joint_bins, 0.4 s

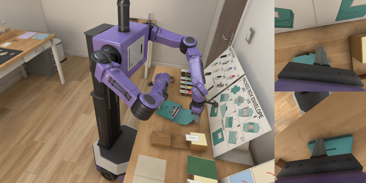R joints 73 22 76 118 37 95 -102, 301 2 31, 0 1 -100, 11 99 1, 0. L joints 84 10 71 75 57 76 44, 551 -8 36, 19 -1 -98, -9 -100 0, 0. Torso joints 785. Base. Camera 541 -828 813, -34 71 -62, 89 45 3

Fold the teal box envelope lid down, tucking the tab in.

128 129 128 128 128 128 128 11 124 138 126 143 103 121 148 0 128 128 128 128
